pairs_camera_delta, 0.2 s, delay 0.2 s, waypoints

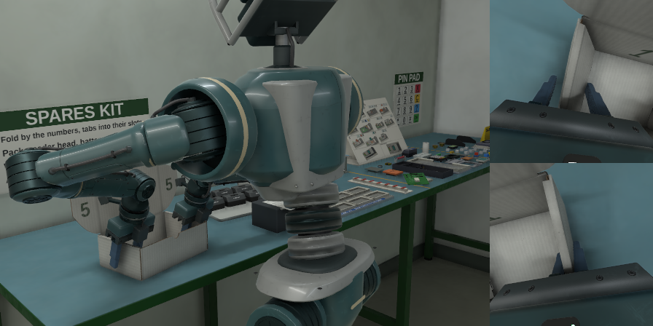R -162 208 1467, -25 87 42, 61 -20 77, 9. L -295 234 1293, -25 88 41, 61 -19 77, 56. Base. Camera 1346, -2 -97 -22

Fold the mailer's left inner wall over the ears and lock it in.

R: position x=+0 y=+10 z=+5 rotation rx=+1.3 ry=+0.2 rz=-0.6 grip=-2 | L: position x=-5 y=+10 z=-4 rotation rx=+0.2 ry=-0.2 rz=+0.1 grip=-1 | base forward=+0 left=+0 turn_left=+0.0
